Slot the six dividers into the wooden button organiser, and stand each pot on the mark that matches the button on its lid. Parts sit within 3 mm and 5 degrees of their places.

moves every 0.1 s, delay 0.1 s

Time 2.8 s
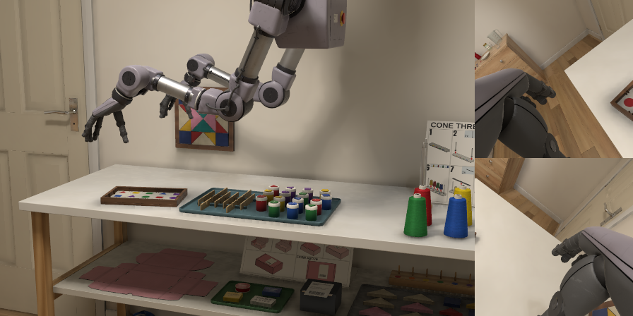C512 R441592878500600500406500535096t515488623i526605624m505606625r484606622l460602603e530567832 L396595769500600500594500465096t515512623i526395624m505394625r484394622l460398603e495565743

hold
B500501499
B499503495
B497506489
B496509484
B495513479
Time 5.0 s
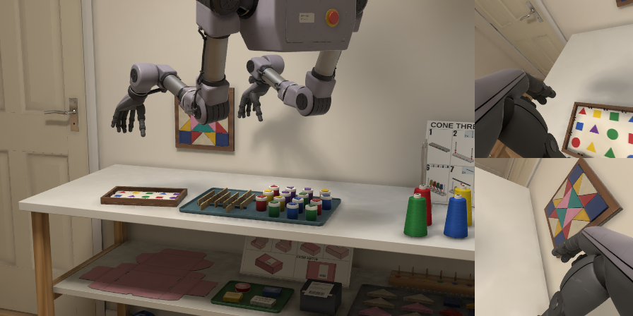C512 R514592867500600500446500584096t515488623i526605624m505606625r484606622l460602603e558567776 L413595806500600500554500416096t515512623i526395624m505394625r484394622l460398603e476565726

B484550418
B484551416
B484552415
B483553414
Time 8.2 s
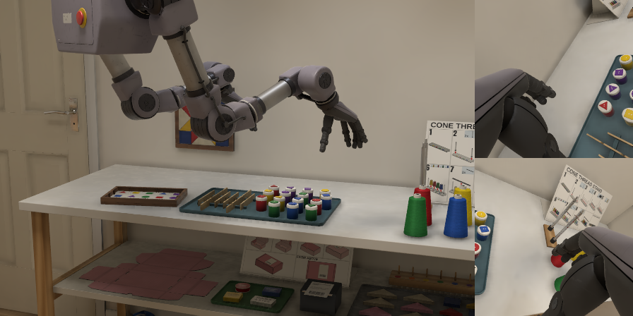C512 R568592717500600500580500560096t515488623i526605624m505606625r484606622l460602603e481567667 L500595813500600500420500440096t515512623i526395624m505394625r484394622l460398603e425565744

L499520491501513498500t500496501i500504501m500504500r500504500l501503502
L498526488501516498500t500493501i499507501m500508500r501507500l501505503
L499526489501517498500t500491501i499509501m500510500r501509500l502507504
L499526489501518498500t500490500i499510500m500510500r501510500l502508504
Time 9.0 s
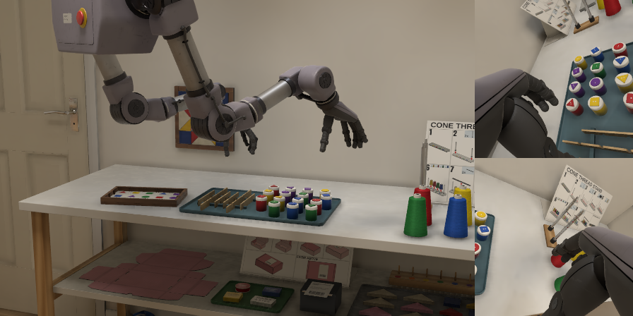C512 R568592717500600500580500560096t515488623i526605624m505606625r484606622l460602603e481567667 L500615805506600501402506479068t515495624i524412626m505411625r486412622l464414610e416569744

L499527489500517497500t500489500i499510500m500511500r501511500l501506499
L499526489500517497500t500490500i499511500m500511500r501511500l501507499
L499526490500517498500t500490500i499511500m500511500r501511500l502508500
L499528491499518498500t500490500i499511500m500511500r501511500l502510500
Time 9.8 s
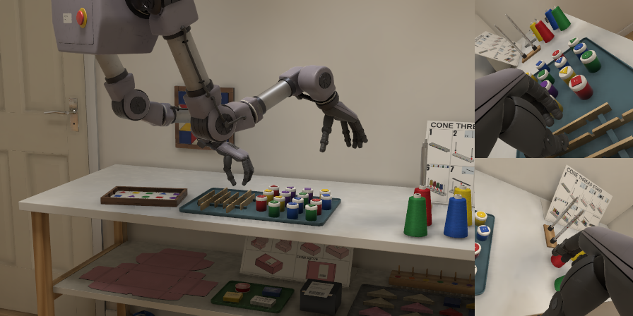C512 R568592718500600500580500560096t515488623i526605624m505606625r484606622l460602603e481567667 L499639797512599496405513529018t515470625i522436626m505438625r488436622l468435609e417566756

L500503500t500495498i500504498m500503499
Lt500498500i500500499m500501500
L500500500500500500500i500499500
Lm500499500
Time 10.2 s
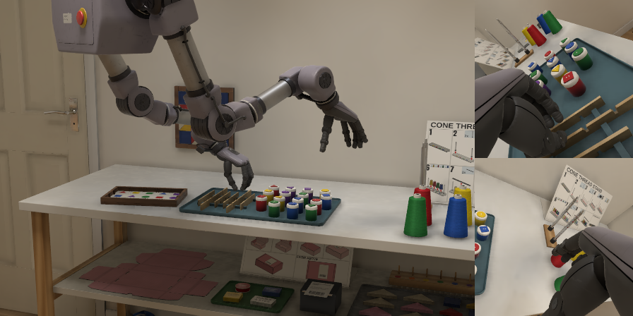C512 R568592717500600500580500560096t515488623i526605624m505606625r484606622l460602603e481567667 L499642797513599495407514534010t515466624i521441625m505440625r488439622l469438610e419564759

L500501500
L500506500
L500513500
L501516500
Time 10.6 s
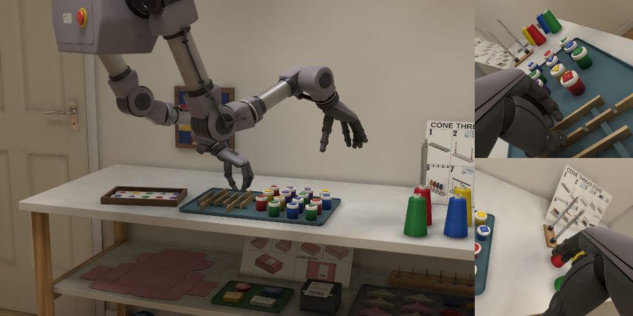C512 R568592718500600500580500560096t515488623i526605624m505606625r484606622l460602603e481567667 L499643797513599495407514534012t515467624i522439625m505439625r488439622l469438610e420564759

L501517500
L501515500
L500511500
L500506500
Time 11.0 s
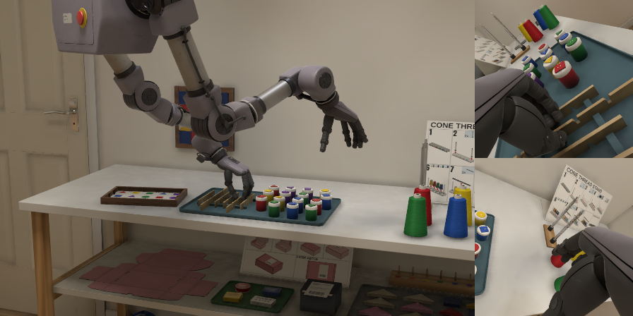C512 R568592718500600500580500560096t515488623i526605624m505606625r484606622l460602603e481567667 L500650797513599495407514534012t515467624i522439625m505439625r488439622l469438610e425560764

L500502500
hold
Lt500498500i500502500m500501500r500502500l501503500
Lt500495500i500505500m500504500r500505500l501506500
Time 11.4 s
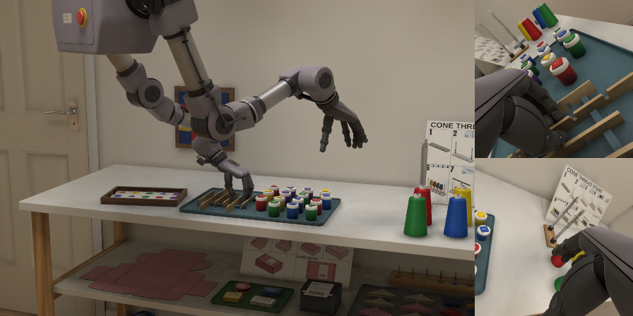C512 R568592718500600500580500560096t515488623i526605624m505606625r484606622l460602603e481567667 L500652797513599495407514534012t515467624i522439625m505439625r488439622l469438610e426559765

Lt500495500i500505500r500505500l501506500
Lt500495500i499506500m500504500r501506500l501506500
Lt500495500i499506500m500504500r501506500l501505500
Lt500500499m500504501
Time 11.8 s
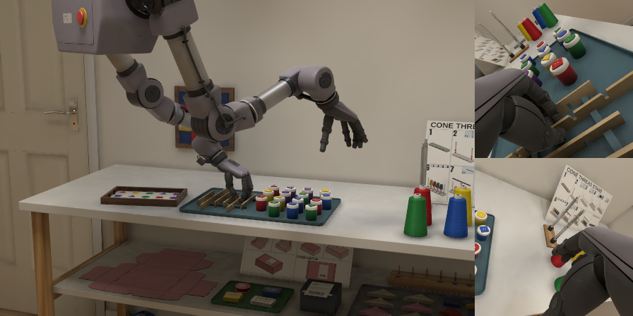C512 R568592718500600500580500560096t515488623i526605624m505606625r484606622l460602603e481567667 L500652797513599495407514534003t515462625i521444626m505443625r488444622l470444610e426559765

Lt500500499i500501499m500505500r500500499
Lt501489497i500505498m500501499r500503499l501503500
Lt503474490i499511495m500503497r500503499l501504500
Lt505463482i498518492m500506495r500505498
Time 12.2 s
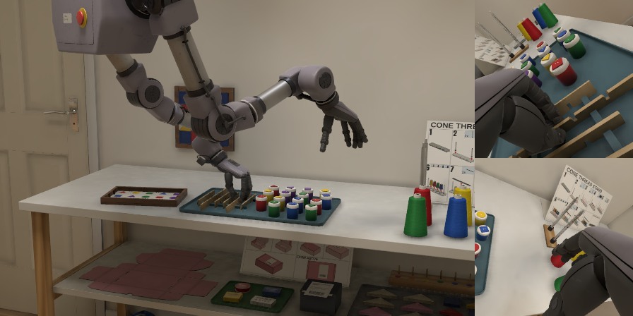C512 R568592718500600500580500560096t515488623i526605624m505606625r484606622l460602603e481567667 L500652797513599495407514534001t515463625i521447625m505447626r489447622l471448610e426559765

L500498500t506461479i498521490m500509495r501507497
L501488500t506463480r501508496
L500478500
L496475500500496500500
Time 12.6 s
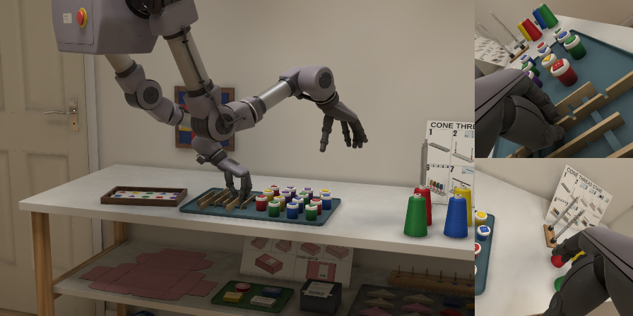C512 R568592718500600500580500560096t515488623i526605624m505606625r484606622l460602603e481567667 L499650797513599495407514535000t514460624i521447626m505446625r489447622l472451610e424561763

L489479501500491500500i498523489r500505498
L479486503500486500500
L471494505500483500500
L467498505500482500500
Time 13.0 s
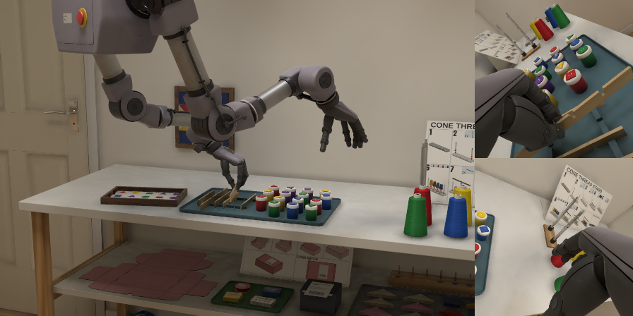C512 R568592717500600500580500560096t515488623i526605624m505606625r484606622l460602603e481567667 L495640797513599497404514523000t515459624i521446626m505447624r489448621l472451610e412568754

L467500505500482501500
L468501505500482501500
L469501505500482500500
L468500504500482500500
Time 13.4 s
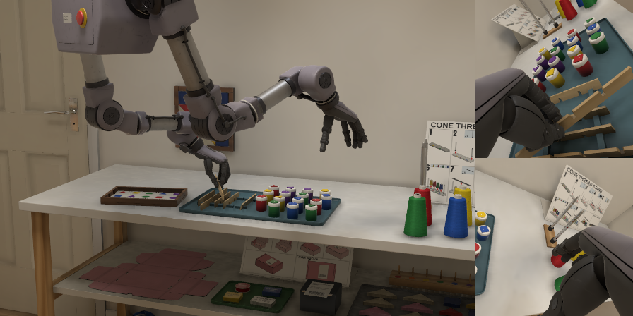C512 R568592718500600500580500560096t515488623i526605624m505606625r484606622l460602603e481567667 L480640800513599500401513495000t515459624i521446626m505447624r489448622l472451610e396573745

L467500505500482501500
L468501505501483501500
L468501505501482501500
L468501504500482501500
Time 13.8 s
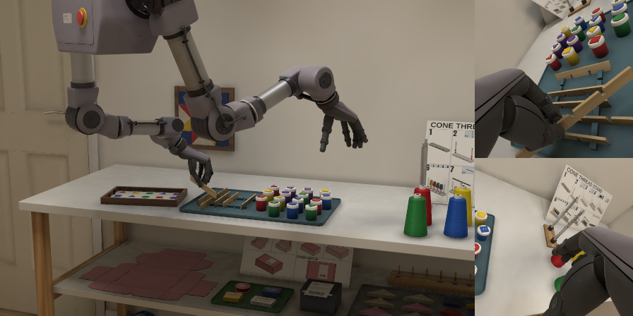C512 R568592718500600500580500560096t515488623i526605624m505606625r484606622l460602603e481567667 L466640802512599504406512469000t515459624i521446626m505447624r489448622l472451610e383574738

L468500505500482500500
L468500506500482500500
L468501505500482501500
L469500505500482501500
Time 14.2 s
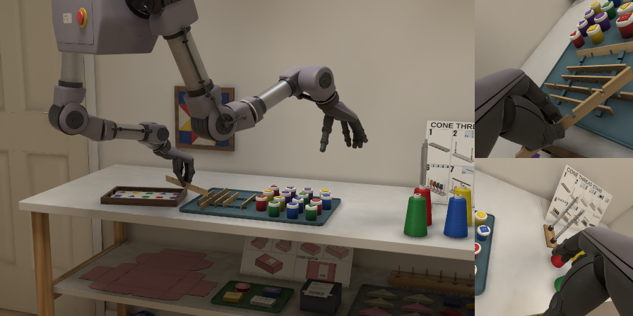C512 R568592718500600500580500560096t515488623i526605624m505606625r484606622l460602603e481567667 L451640804510599507418512444000t515459624i521446626m505447624r489448622l472451610e373573732

L468500505500482501500t506464481i498524488m500508496r500506497
L468500505500482501500
L468501505500481500500
L468501505500482500500
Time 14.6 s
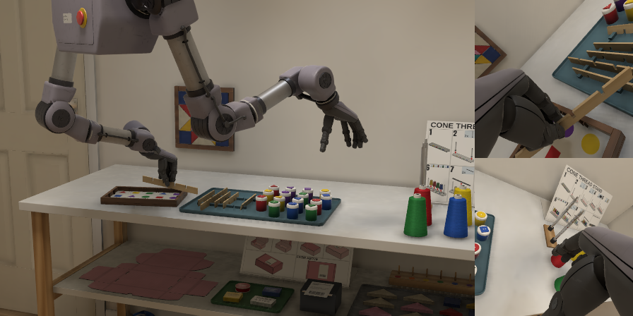C512 R568592718500600500580500560096t515488623i526605624m505606625r484606622l460602603e481567667 L437640807506599509436511424000t515459624i521446626m505447625r489449621l472451610e365571729

L468501505500482501500
L468500505499482501500
L471502504499483500500
L479508504500486500500
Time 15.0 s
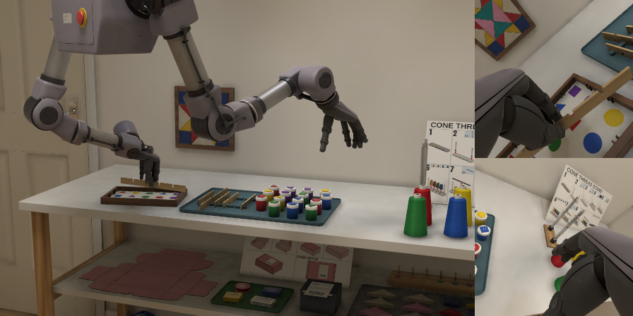C512 R568592717500600500580500560096t515488623i526605624m505606625r484606622l460602603e481567667 L423640809503600509459510409000t515459624i521446626m505447625r489449621l472451610e357568728

L487513502500490500500
L495509501500495500500
hold
hold
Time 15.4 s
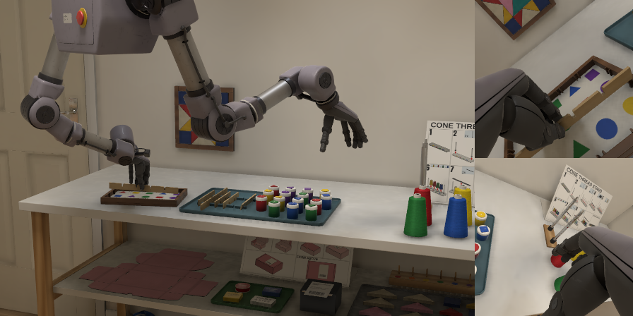C512 R568592717500600500580500560096t515488623i526605624m505606625r484606622l460602603e481567667 L416644810502600509474510404000t515459624i521446626m505447625r489449621l472451610e355568729

Li498525488m500507497
hold
L499500500499501498500
L498501501498501495500
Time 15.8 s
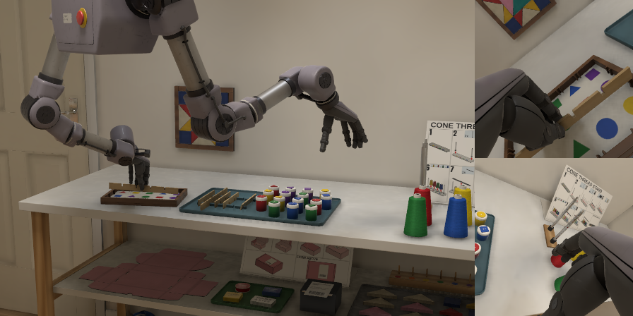C512 R568592718500600500580500560096t515488623i526605624m505606625r484606622l460602603e481567667 L416644810503600509474509404000t515459624i521446626m505447625r489449621l472451610e356568729

L498502501498501496500
L499504500
L500505500
L500504500
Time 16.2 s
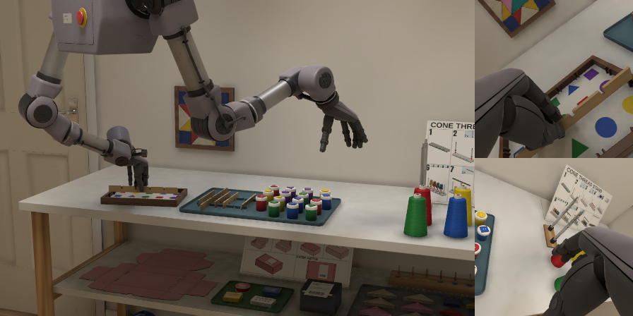C512 R568592718500600500580500560096t515488623i526605624m505606625r484606622l460602603e481567667 L416645810507600507473508404000t515459624i521446626m505447625r489449621l472451610e354567730

L500504500
L500505500
L500505500
L501504500
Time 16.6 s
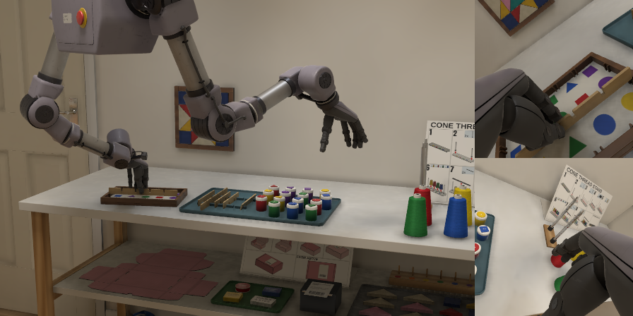C512 R568592718500600500580500560096t515488623i526605624m505606625r484606622l460602603e481567667 L416647810507600507473508404000t515459624i521446626m505447625r489449621l472451610e354567730

L500505500
L500505500
L500505500
L500505500
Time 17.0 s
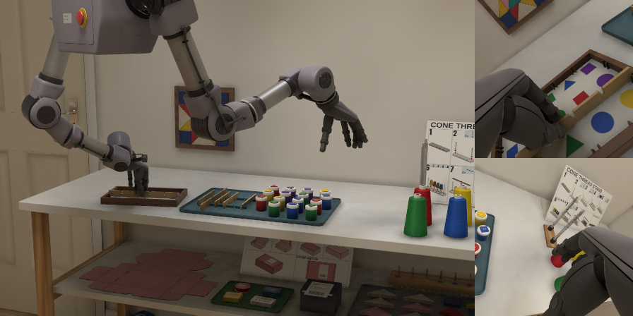C512 R568592718500600500580500560096t515488623i526605624m505606625r484606622l460602603e481567667 L416649810507600507473508404000t515459624i521446626m505447625r489449621l472451610e356568730

L500505500t505465481i498526487
L500504500
hold
hold
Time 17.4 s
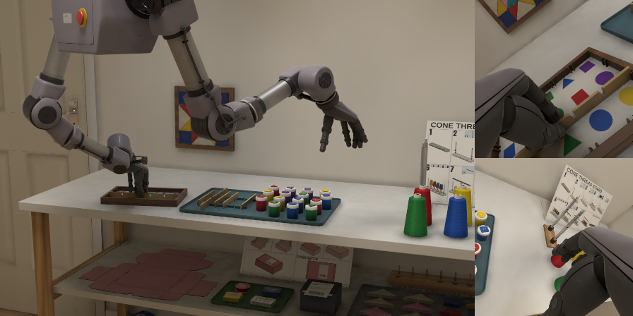C512 R568592718500600500580500560096t515488623i526605624m505606625r484606622l460602603e481567667 L416651810507600507473509404000t515459624i521446626m505447625r489449621l472451610e356568731

L500500500
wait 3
Lt504469485i498522490m500505498r500504498
Lt501487495i499510496m500502499r500502499
Lt500501500i500499500m500500499r500499500
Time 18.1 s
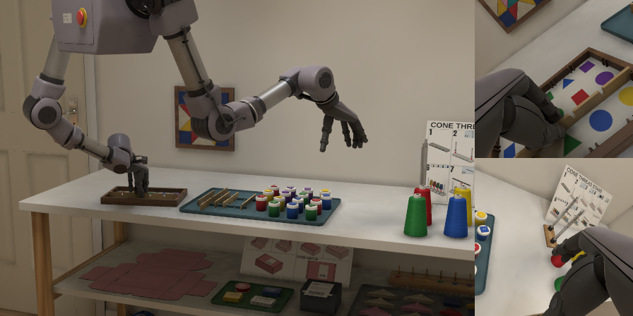C512 R568592718500600500580500560096t515488623i526605624m505606625r484606622l460602603e481567667 L416651810507600507473508404000t515459624i521446626m505447625r489449621l472451610e356568731

Lm500499500l500499500
Li500499500r500499500
Lt500500499m500499500r500499500l500498500
Lt500501500i500498500m500497500r500498500l499497500
